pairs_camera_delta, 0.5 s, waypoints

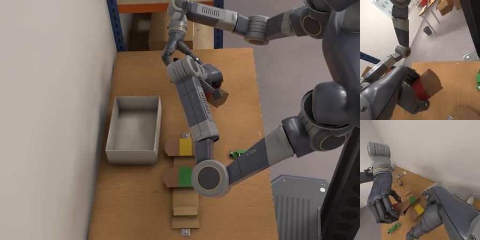R 20 -157 1483, 54 84 -5, -79 48 -38, 72, tips 15 -13 123, 15 106 124, 7 43 74, -10 40 66, -22 39 59. L 90 -86 1439, -3 52 86, -68 62 -40, 47, tips 16 -12 124, 21 -75 125, 4 -74 124, -13 -78 121, -28 -77 109. Base. Camera 1993, -5 -65 -76

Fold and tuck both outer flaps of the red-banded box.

R: position x=-20 y=-33 z=-15 rotation rx=-10.4 ry=+11.3 rz=+7.8 grip=-1 thumb thumb_x=+0 thumb_y=+0 thumb_z=+0 index index_x=+0 index_y=+0 index_z=+0 middle middle_x=+0 middle_y=+0 middle_z=-1 ring ring_x=+0 ring_y=+0 ring_z=+0 little little_x=+0 little_y=+0 little_z=-1 | L: position x=-29 y=-17 z=-18 rotation rx=+15.6 ry=+1.1 rz=-14.1 grip=-15 thumb thumb_x=-1 thumb_y=-19 thumb_z=-3 index index_x=+0 index_y=+10 index_z=-1 middle middle_x=+0 middle_y=+1 middle_z=+0 ring ring_x=+0 ring_y=+2 ring_z=+0 little little_x=+1 little_y=+3 little_z=+0 | base forward=+0 left=+0 turn_left=+0.0
